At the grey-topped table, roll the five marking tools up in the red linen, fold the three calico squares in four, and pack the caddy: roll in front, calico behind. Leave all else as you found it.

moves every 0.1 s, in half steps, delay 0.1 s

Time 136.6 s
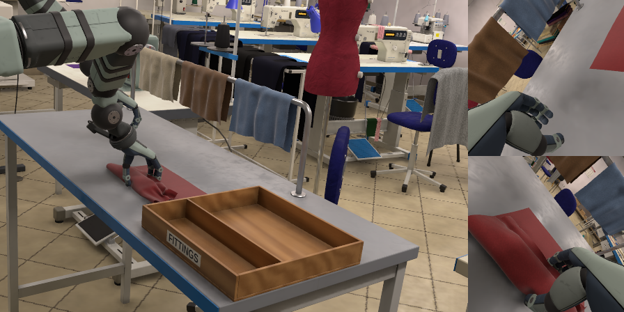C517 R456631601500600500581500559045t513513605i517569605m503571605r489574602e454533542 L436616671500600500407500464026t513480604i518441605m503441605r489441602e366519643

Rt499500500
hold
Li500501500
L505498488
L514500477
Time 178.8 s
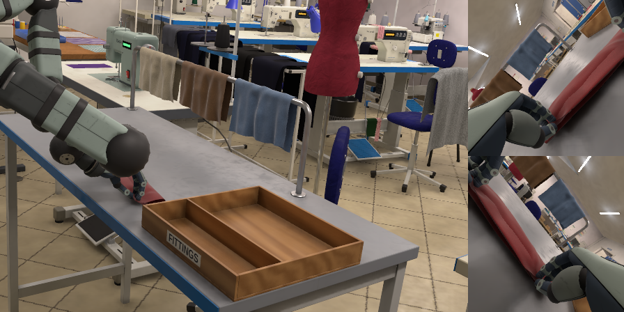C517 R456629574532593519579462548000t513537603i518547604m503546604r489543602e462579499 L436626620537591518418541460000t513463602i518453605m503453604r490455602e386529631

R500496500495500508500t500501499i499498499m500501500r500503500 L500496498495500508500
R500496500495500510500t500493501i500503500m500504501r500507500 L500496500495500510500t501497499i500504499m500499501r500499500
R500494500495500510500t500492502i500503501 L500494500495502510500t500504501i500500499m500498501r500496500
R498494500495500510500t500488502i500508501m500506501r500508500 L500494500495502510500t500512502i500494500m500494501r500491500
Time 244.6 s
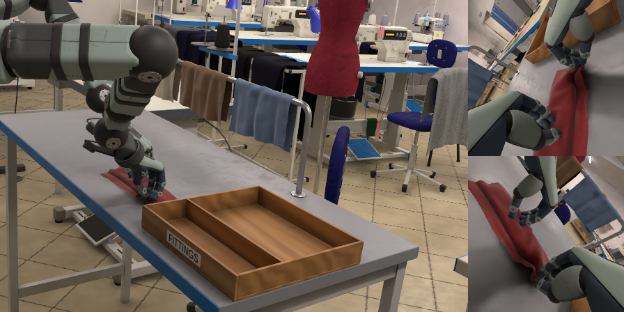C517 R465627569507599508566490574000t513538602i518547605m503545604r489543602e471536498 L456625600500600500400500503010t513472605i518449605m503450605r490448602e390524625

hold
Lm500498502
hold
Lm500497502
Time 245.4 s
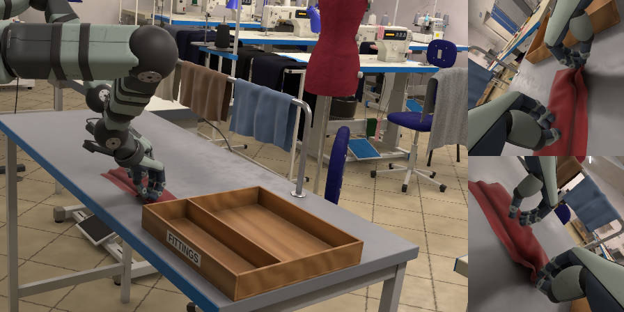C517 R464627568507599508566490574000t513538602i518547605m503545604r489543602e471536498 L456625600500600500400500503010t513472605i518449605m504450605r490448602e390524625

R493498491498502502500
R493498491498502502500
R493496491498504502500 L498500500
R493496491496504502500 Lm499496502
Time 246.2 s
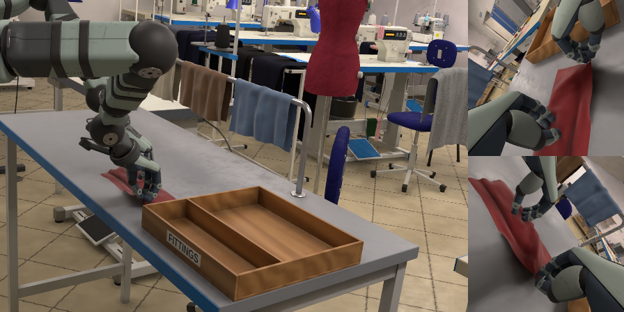C517 R462627565504600504569494572000t513538602i518547605m503545604r489543602e471534498 L456625600500600500400500503011t513472605i518449605m503449605r490448602e390524625

hold
R498500500
hold
L498500500m500496502
hold
L498502500
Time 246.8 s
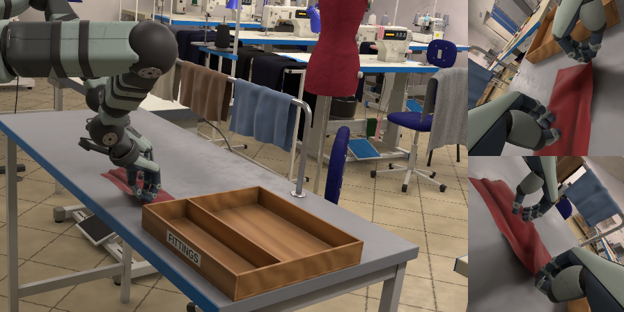C517 R462627565504600504569494572000t513538602i518547605m503545604r489543602e471535498 L456624600500600500400500503011t513472605i518449605m503449605r490448602e390524625

hold
hold
R498498500
R498498500500502502500 L498500500
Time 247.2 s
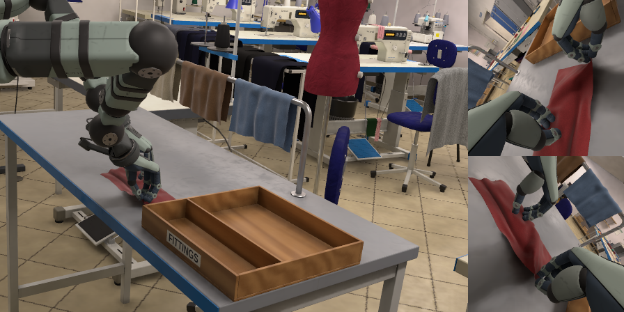C517 R462627565504600504569494572000t513538602i518547605m503545604r489543602e471535498 L456625600500600500400500503011t513472605i518449605m503449605r490448602e390524625

R500494502
R502490504500502500500 L498502500m500497501
R502488504500504500500
R500488504498504500500
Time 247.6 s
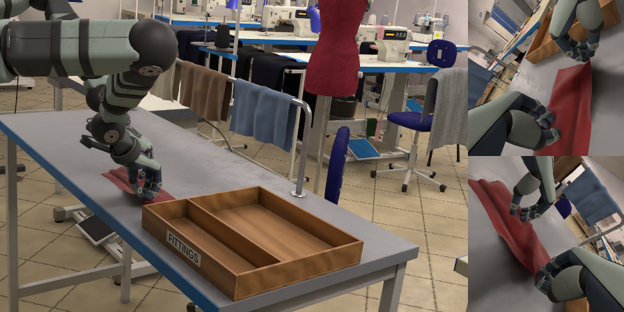C517 R463625565503600504570495571000t513538602i518547605m503545604r489543602e471533499 L456625600500600500400500503011t513472605i518449605m503449605r490448602e390524625

R500486504498504500500
R502486504500504502500
R502488504500504502500 L496500500
R502490502
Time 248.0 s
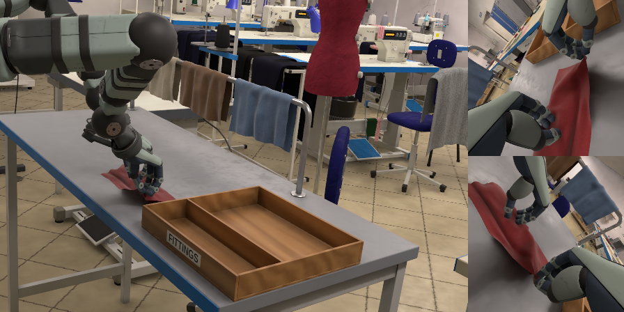C517 R463623566502600503572496569000t513538602i518547605m503545604r489543602e470531501 L456625600500600500400500503011t513472605i518449605m503448605r490448602e390524625

R502490504498502500500
R501488506498504500500 L498502500
R501488506500504500500 Lm500498501
R501490506500504502500
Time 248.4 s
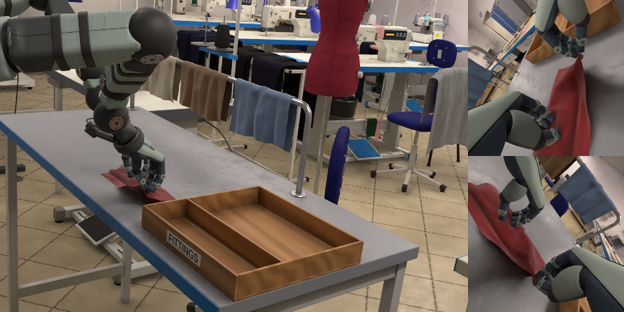C517 R464621567502600502574497567000t513538602i518547605m503545604r489543602e470529503 L456625600500600500400500503011t513472605i518449605m503448605r490448602e390524625

R504490504
R504490504498502500500
R503490506498502500500 L498500500m500498501
R503490506500502502500
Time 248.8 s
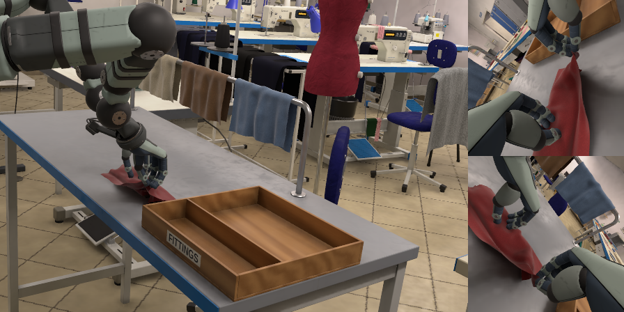C517 R465619568502600501575498566000t513538602i518547605m503545604r489543602e469527504 L456625600500600500400500503011t513472605i518449605m503449605r490448602e390524625

R503490506500504502500 L498502500
R503492506
R503492508498502500500
R503492508498502502500
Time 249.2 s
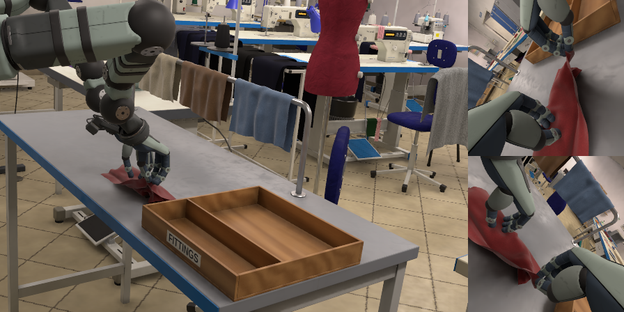C517 R467617570501600501577499564000t513538602i518547605m503545604r489543602e469526505 L456625600500600500400500503011t513472605i518449605m504449605r490448602e390524625

R503492506500502502500
R505492507500504500500
R505494507
R505494509500502500500
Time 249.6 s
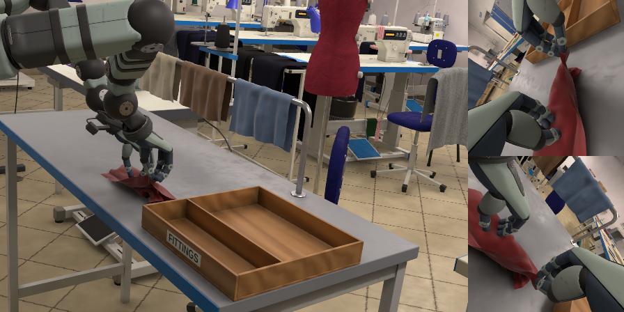C517 R468616571500600500578500563000t513538602i518547605m503545604r489543602e469525506 L456625600500600500400500503011t513472605i518449605m504449605r490448602e390524625

R505494509500502500500
R503494508500504500500e502508504
R503494508e502508504
R505496509500504500500e499502506
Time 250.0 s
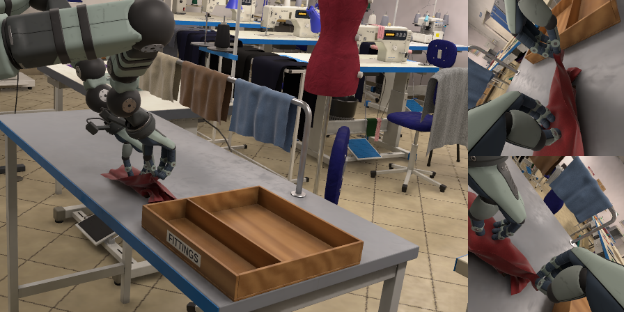C517 R469615573500600500579500561000t513538602i518547605m503545604r489543602e469526507 L456625600500600500400500503011t513472605i518449605m504449605r490448602e390524625

R505496509e497498510
R505496509500504500500 Lm499498502
R505496507
R504498504500502500500
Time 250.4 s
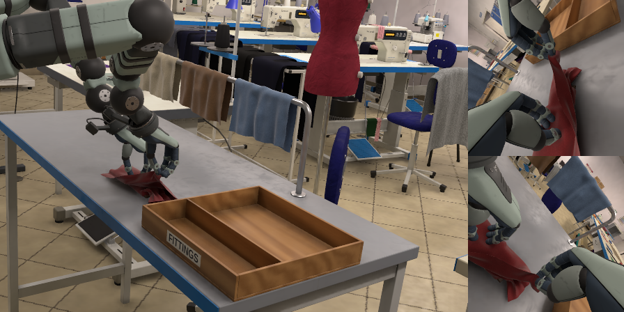C517 R471615575499600500581500559000t513538602i518547605m503545604r489543602e468525509 L456625600500600500400500503010t513472605i518449605m503449605r490448602e390524625

hold
hold
Lm500497501
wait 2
Lm501497501
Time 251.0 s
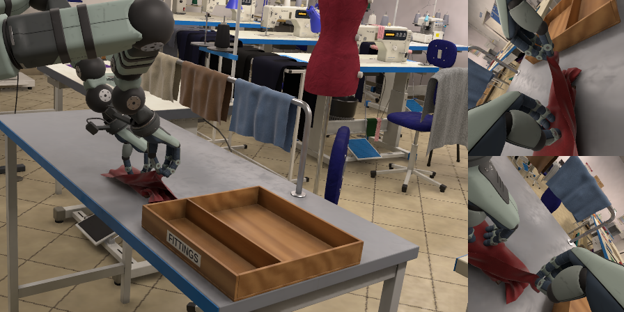C517 R471615575499600500581500559000t513538602i518547605m503545604r489543602e468525509 L456625600500600500400500503010t513472605i518449605m503449605r490448602e390524625

hold
hold
Lm500497501
R492502495500498500500 L498500500
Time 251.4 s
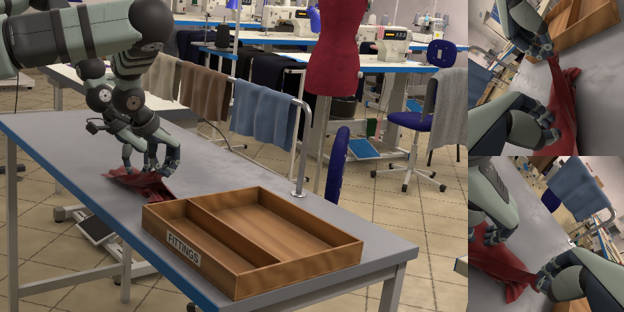C517 R471615575499600500581500559000t513538602i518547605m503545604r489543602e468525509 L456625600500600500400500503011t513472605i518449605m504449605r490448602e390524625

R487506489500496498500
R480514480500492498500
R476518474500490498500
R476522474502492496500 Lm499498501
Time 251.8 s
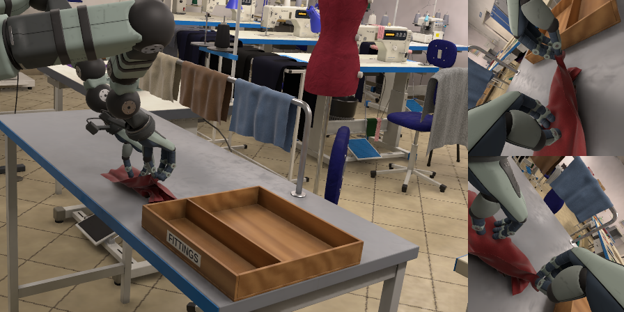C517 R468617571500600500578499563000t513538602i518547605m503545604r489543602e469526507 L456625600500600500400500503011t513472605i518449605m504449605r490448602e390524625

R476526476502492496500 L498502500
R478530478502492498500
R482532482502494498500
R487532487
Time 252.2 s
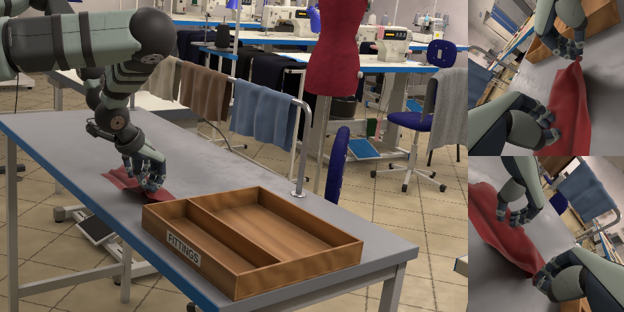C517 R464624567502600502574497567000t513538602i518547605m503545604r489543602e470531504 L456625600500600500400500503011t513472605i518449605m503449605r490448602e390524625

R491526491
R494520495
R494514497
R496506500
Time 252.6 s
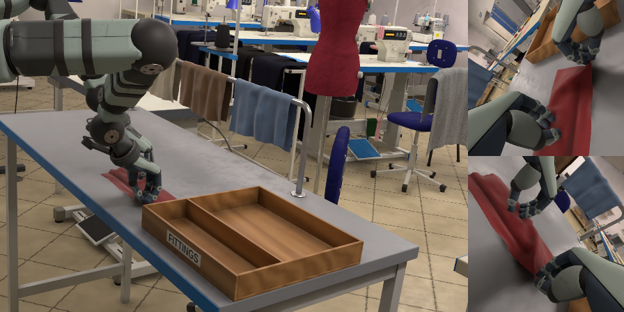C517 R463628565502600502574497567000t513538602i518547605m503545604r489543602e471534504 L456625600500600500400500503011t513472605i518449605m503449605r490448602e390524625

Lm500498501
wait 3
Lm501498502
hold
L496500500
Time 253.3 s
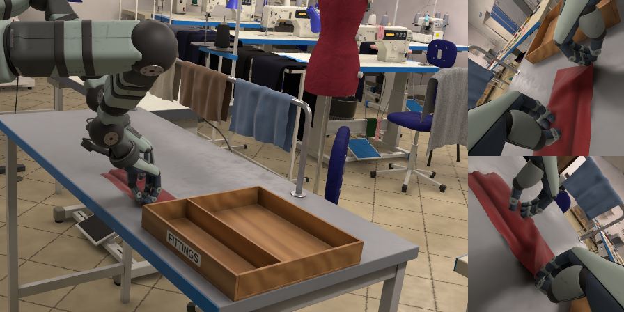C517 R462629565502600502574497567000t513538602i518547605m503545604r489543602e471535504 L456625600500600500400500503010t513472605i518449605m504449605r490448602e390524625

R496500498t500501500i500497499m500501500r500502500 Lm500497501
Rt500494502i500501500m500504501r500506500 L498500500
R496500498t499490502i500504500m500506501r500508500
R494498497t500490502i500504501 L498498500m499497501
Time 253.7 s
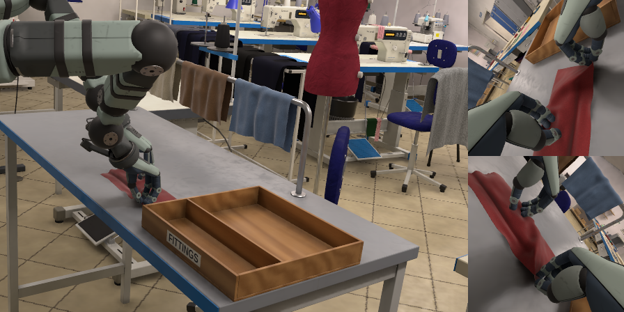C517 R462629565502600502574497567000t513535603i518547605m503547605r489546602e471535504 L456624600500600500400500503011t513472605i518449605m504449605r490448602e390524625

R494498495t500490501i500506501m500506500r500507500 L498496500
R494496495t500496500i500502500m500502500r500503500 L498494500
R496492498t500495500i500504500m500504500r500505500e501502494 L498492500
R496486498t500499500i500502500m500501500r500502500 L496488500500496500500t500502500i500498500m500498500r500498500
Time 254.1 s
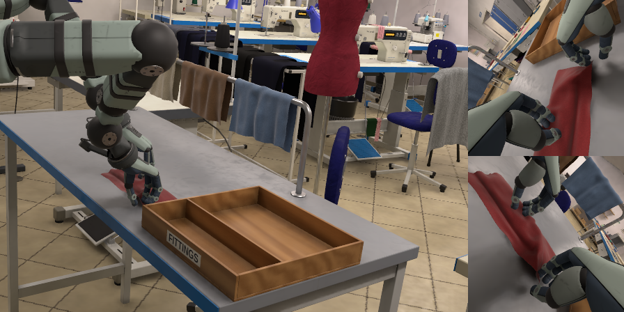C517 R462628564502600502574497567015t513526604i518552605m503553605r489553602e471535503 L456624600500600500400500503012t513472605i518449605m503447606r490448602e389523625

R494476497t500496500i500505500m500505500r500504500 L496480504500492500500t500503500i500497500m500499499
R498468502t500498500i500502500m500502500r500502500 L495474508500488500500t500502500i500498500m500501499
R507470511t500495500i500505500m500505500r500505500 L490474519500480500500t500504500i500496500m500498499r500496500
R516476518498500500500t500498500i500502500m500502500r500502500 L485482531500474500500t500502500i500498500m500499500r500498500
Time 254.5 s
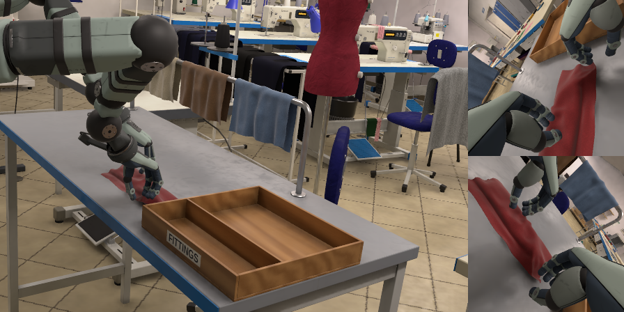C517 R462623565502600502574497567021t513522604i518556605m503556605r489557602e470531503 L455620602500600500400500496016t513475605i518447605m503446606r490446602e388520625

R520484524t500495500i500505500m500505500r500505500 L482488540500470500500t500505500i500495500m500496500r500495500
R524488526498502502500t500498500i500501500m500502500r500501500 L481492546500468500500t500502500i500499500m500499500r500499500
R527492529t500495500i500504500m500505500r500504500 L481496548500468500500t500504500i500496500m500496500r500496500
R531496531498502502500t500498500i500502500m500502500r500501500 L483500549500468500500t500501500i500499500m500499500r500499500
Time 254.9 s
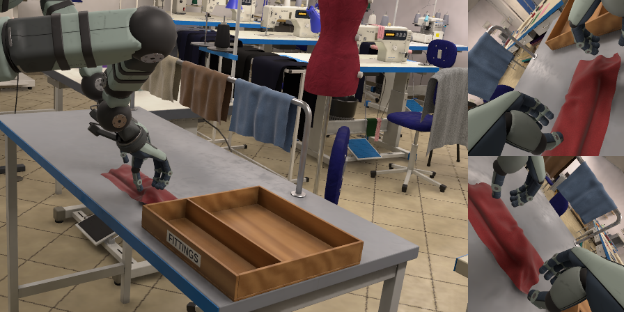C517 R467621570501600501575498566029t512519604i518560605m503560605r489561602e470529505 L452617611500600500404500474023t513478605i518443605m503443605r490443602e385518627

R529502529498500502500t500496500i500504500m500503500r500503500 L484506541500470502500t500504500i500496500m500495500r500495500
R526506527498500504500t500498500i500502500 L487508535500474502500t500501500i500499500m500499500r500499500
R520506520t500498500i500502500m500502500r500502500 L491508527500480502500t500505500i500496500m500496500r500496500
R517504516 L492506523500484500500t500502500i500499500m500499500r500499500
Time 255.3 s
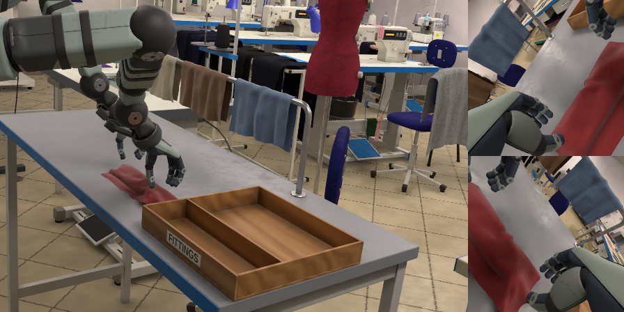C517 R473622576499600499575501566036t512515604i518564605m503564605r489564602e469529508 L449619619499600499411499454028t512481605i518440605m503440605r490439602e385519628

R511502511500500500500e502512504 L492504515500488500500t500505500i500496500m500496500r500496500
R507500509 L493504511500492500500
R502500502 L495502506500496500500
R498500500500500500500
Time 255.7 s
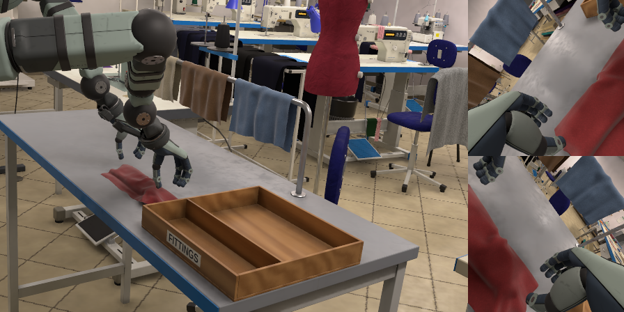C517 R476622578499600499575501566037t512515604i518564605m503565605r489564602e469531509 L448620623499600498415498447036t512485605i518436605m503436605r490436602e385519628

hold
hold
R500504500 L500504498500500502500
R500510500498502502500 L500512498
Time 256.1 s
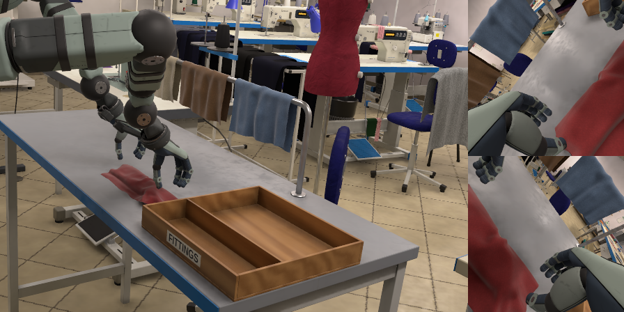C517 R476623578499600499575502566037t512515604i518564605m503565605r489564602e469531509 L448620623498600498415498447038t512486605i518436605m503436605r490435602e385520628

R500520500498502504500 L502520498500500502500
R500524502498502504500 L502524498500500502500e510528501
R500522502 L502524498
R498518502498502502500 L500520500500500502500
